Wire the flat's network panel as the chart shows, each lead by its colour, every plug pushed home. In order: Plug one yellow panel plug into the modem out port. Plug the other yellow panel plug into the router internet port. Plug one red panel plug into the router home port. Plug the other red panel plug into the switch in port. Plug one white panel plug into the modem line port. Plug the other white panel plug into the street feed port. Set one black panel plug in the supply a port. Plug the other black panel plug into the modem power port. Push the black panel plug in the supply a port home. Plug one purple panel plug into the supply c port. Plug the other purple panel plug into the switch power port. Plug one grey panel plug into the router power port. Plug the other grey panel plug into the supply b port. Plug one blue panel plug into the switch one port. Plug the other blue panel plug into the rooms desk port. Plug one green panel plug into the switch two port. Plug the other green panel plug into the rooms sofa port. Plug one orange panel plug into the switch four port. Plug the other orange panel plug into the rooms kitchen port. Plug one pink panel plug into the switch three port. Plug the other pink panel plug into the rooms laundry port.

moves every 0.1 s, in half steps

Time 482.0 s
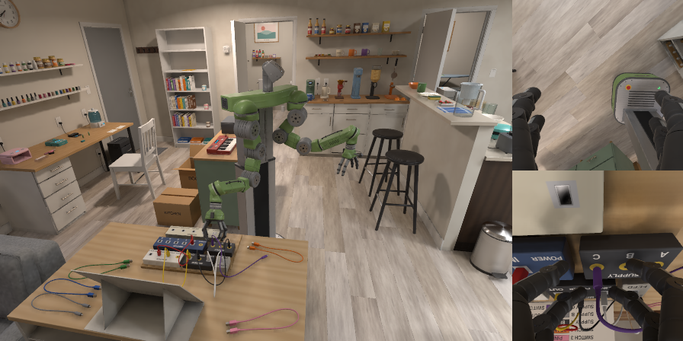C525 R434729540492585448599499483066t518459647i518541647m482521647r482479646e480693636 L637698668500600500421500439126t518574647i518426647m482426647r482574647e569663691

R500498503
hold
hold
hold
Rm500480495r500519497
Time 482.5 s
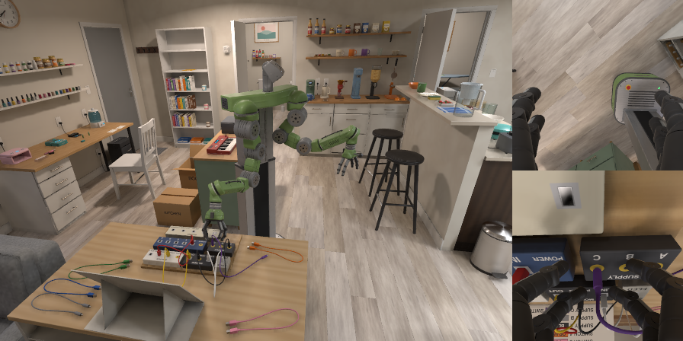C525 R434728540492587450599500484066t518459647i518541647m482520646r482479646e479692634 L637698668500600500421500439126t518574647i518426647m482426647r482574647e569663691

Rm500477493r500523493
Rm500481493r500520493
Rm500483491r500517491
Rm500477487r500524486
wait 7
R498502501
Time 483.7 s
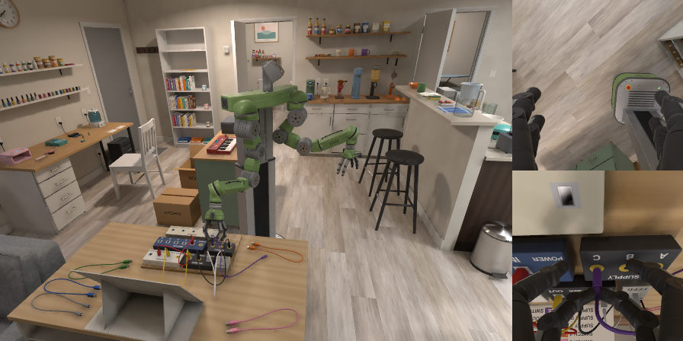C525 R434729540492587451599500484066t518459647i518541647m482508644r482491644e479692634 L637698668500600500421500439126t518574647i518426647m482426647r482574647e569663691

R498506501
R500510503
R500512503
R500514503
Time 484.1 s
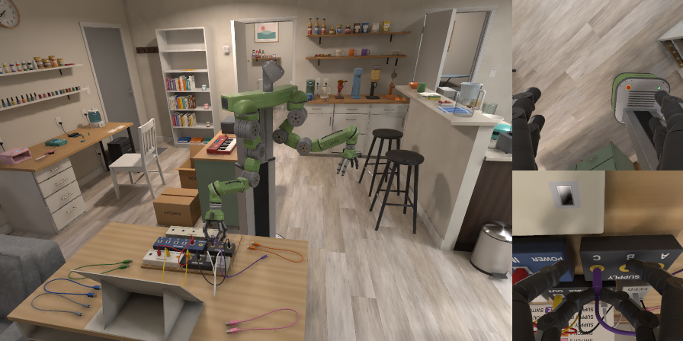C525 R434729540492586450599500484066t518459647i518541647m482508643r482491644e479693635 L637698668500600500421500439126t518574647i518426647m482426647r482574647e569663691

R500518503
R500520503
R500522503
hold
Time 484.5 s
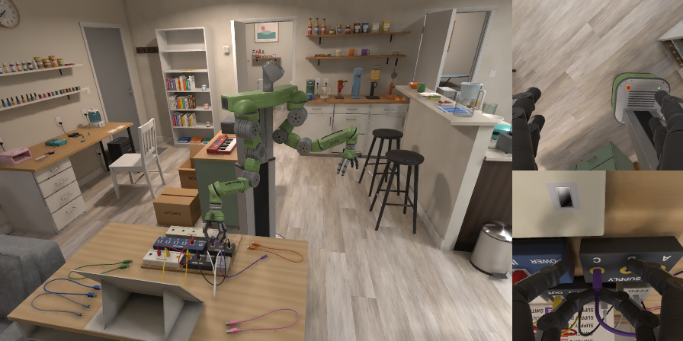C525 R434730540492586449599500484066t518459647i518541647m482508643r482491644e479693635 L637699668500600500421500439126t518574647i518426647m482426647r482574647e569663691

R501516504
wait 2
R501512504
R501510504
R501506504
R501504504
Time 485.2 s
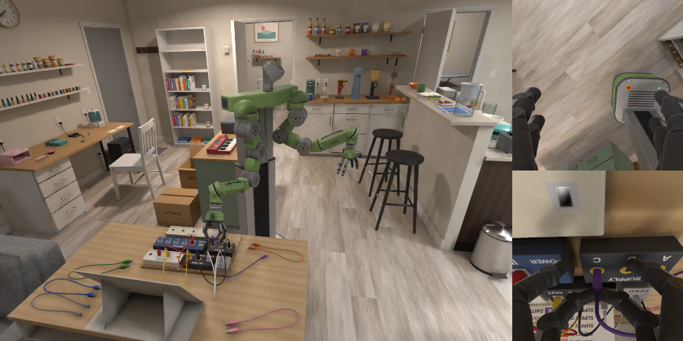C525 R434730540492586449599500484066t518459647i518541647m482508643r482491644e479693635 L637698668500600500421500439126t518574647i518426647m482426647r482574647e569663691

R501504504
hold
hold
Rt500480500i500519500m500514499r500486499
Rt500483501i500517500m500512497r500488497
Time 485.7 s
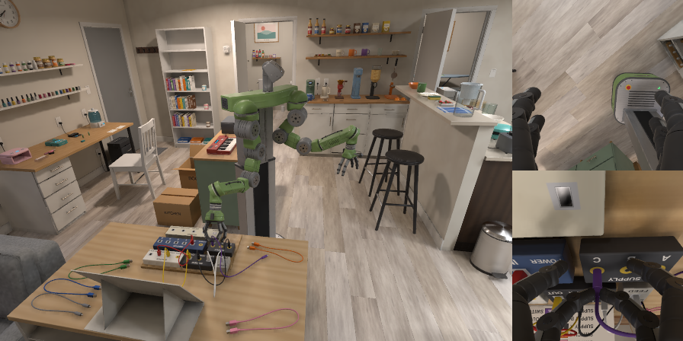C525 R434730540492586450599500484075t518454647i518545647m482509643r482490643e479693635 L637698668500600500421500439126t518574647i518426647m482426647r482574647e569663691

Rt500483500i500518499m500512497r500488497
Rt500487499i500515498m500508501r500492500
Rt500487499i500512499m500501504r500499504
Rt500488499i500510499m500498505r500503505
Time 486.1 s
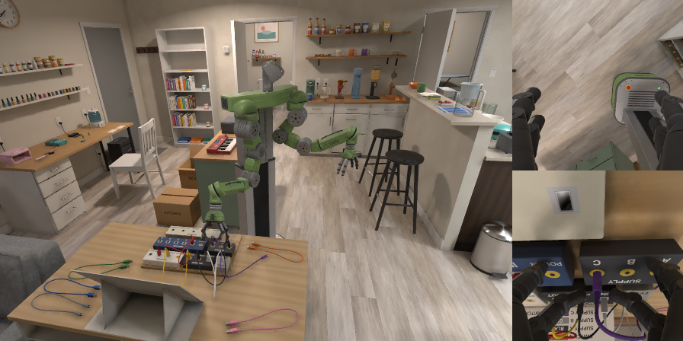C525 R434731540492587450599500484119t518432647i518567646m482521642r482478642e479693635 L637698668500600500421500439126t518574647i518426647m482426647r482574647e569663691

Rt500489498i500509499m500497504
Rt500488496i500509498r500503502
Ri500509498
Ri500507498
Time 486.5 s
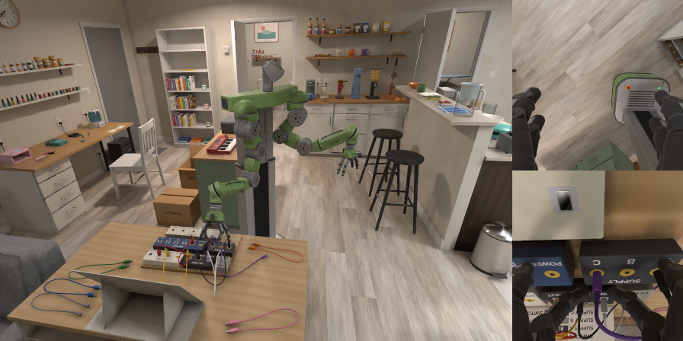C525 R434731540492587450599500484126t518418643i518579644m482519646r482481646e479693635 L637698668500600500421500439126t518574647i518426647m482426647r482574647e569663691

Rm500499500
hold
R500496503
R501478512
R503456525
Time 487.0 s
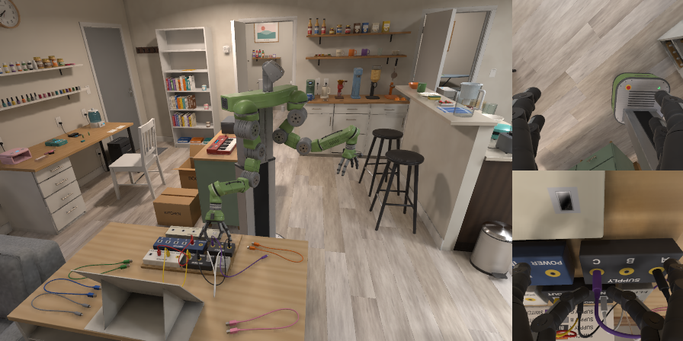C525 R434729541492586450599500484126t518416642i518583643m482518646r482482647e480692635 L637698668500600500421500439126t518574647i518426647m482426647r482574647e569663691

R505432541
R507416551
R509406550
R507404544t500501500
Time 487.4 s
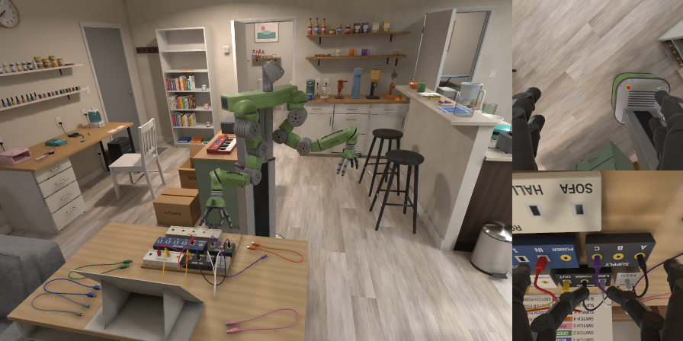C525 R436713550492586450599500484126t518416642i518583643m482518646r482482647e482689639 L637698668500600500421500439126t518574647i518426647m482426647r482574647e569663691

R501398526
R500396510
R498402501
R497416500
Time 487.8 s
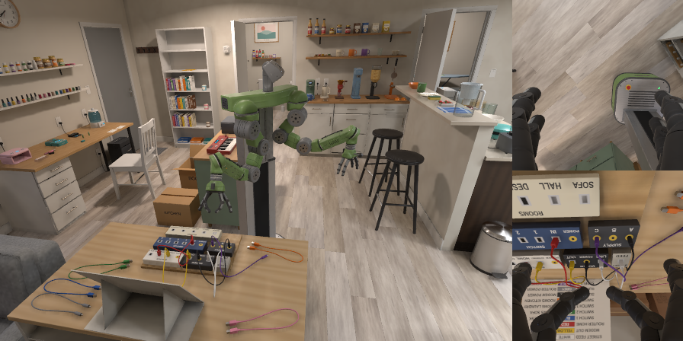C525 R437693554492586450599500484126t518418643i518583643m482518646r482482647e479683635 L637698668500600500421500439126t518574647i518426647m482426647r482574647e569663691

R497432500t500499500
R498450501
R500472503
hold
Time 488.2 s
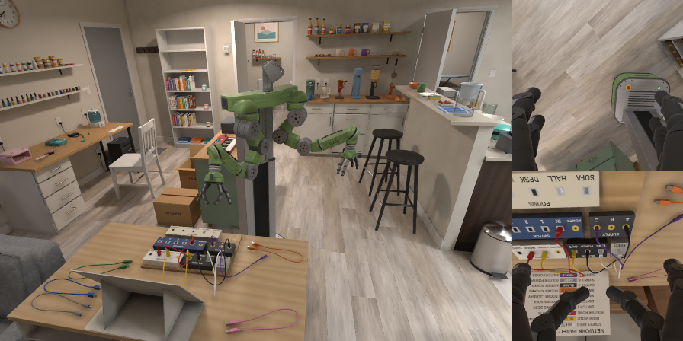C525 R436682553492586450599500484126t518416642i518583643m482518646r482482647e477677631 L637698668500600500421500439126t518574647i518426647m482426647r482574647e569663691

hold
hold
hold
B500499500
B499494500
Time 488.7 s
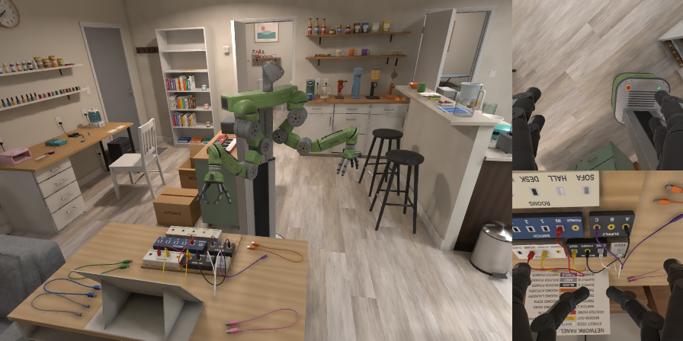C525 R436682553492586450599500484126t518416642i518583643m482518646r482482647e477677631 L637698668500600500421500439126t518574647i518426647m482426647r482574647e569663691

B497484500
B494471500
B491459500
B489449500
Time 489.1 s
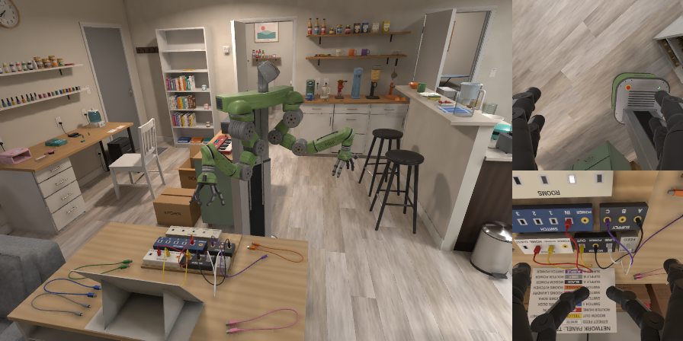C525 R425681548492586450599500484126t518416642i518583643m482518646r482482647e467677626 L626699663499600500421499439126t518574647i518426647m482426647r482574647e559663686

B488443500
B487439500
B486438499
B487440499
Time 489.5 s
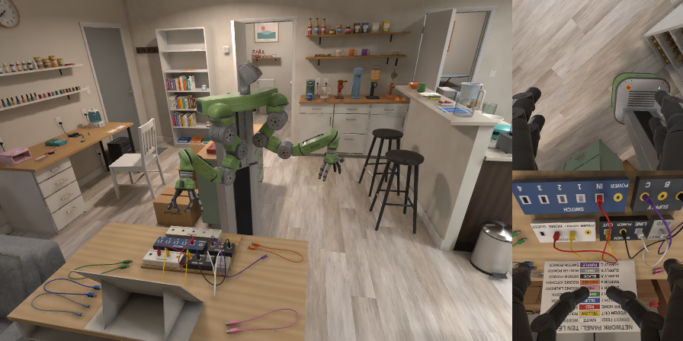C525 R401682536492587450599500484126t518416642i518583643m482518646r482482647e445677616 L602698651500600500421500439126t518574647i518426647m482426647r482574647e537663675

B488445500
B489452500
B491460500
B494471500
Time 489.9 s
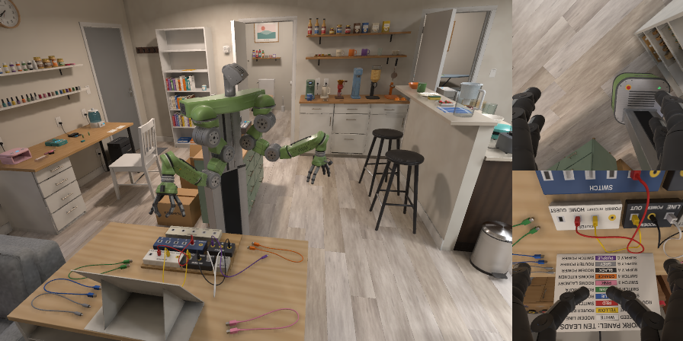C525 R383682528492587451599499484126t518416642i518583643m482518646r482482647e426677607 L584698642500600500421500439126t518574647i518426647m482426647r482574647e518663666

B497484500
hold
hold
hold
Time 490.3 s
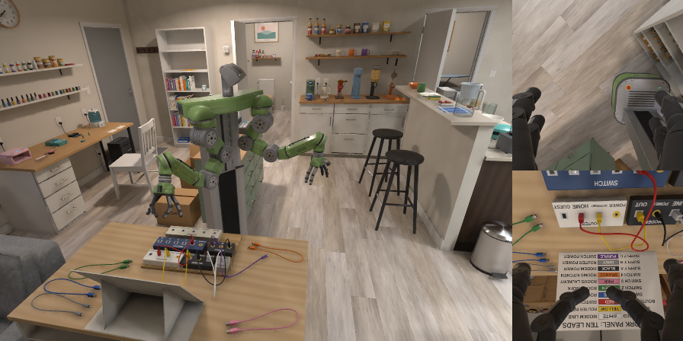C525 R382681527492586450599500484126t518416642i518583643m482518646r482482647e422677605 L583699642500600500421500439126t518574647i518426647m482426647r482574647e515664664

hold
hold
hold
hold
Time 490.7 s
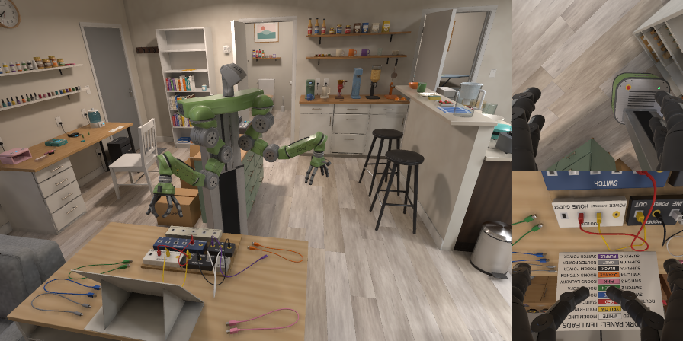C525 R381682527492587450599500484126t518416642i518583643m482518646r482482647e422677605 L582698641500600500421500439126t518574647i518426647m482426647r482574647e515663664

hold
hold
R504480499
R509464491498502501500
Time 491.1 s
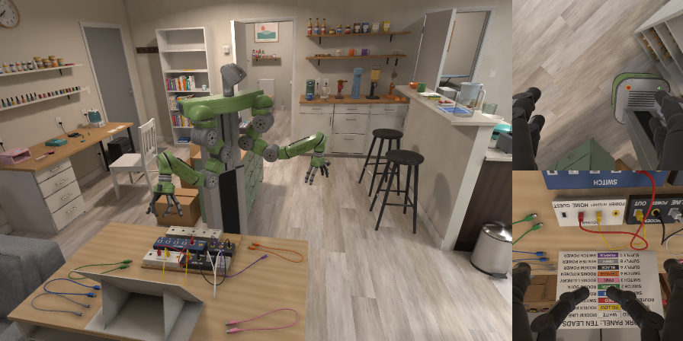C525 R382679527492586450599500484126t518416642i518583643m482518646r482482647e422677604 L583698641500600500421500439126t518574647i518426647m482426647r482574647e514663664

R521454478489508508500
R538452463478516518500
R564454445464526526500
R583458431455530527500
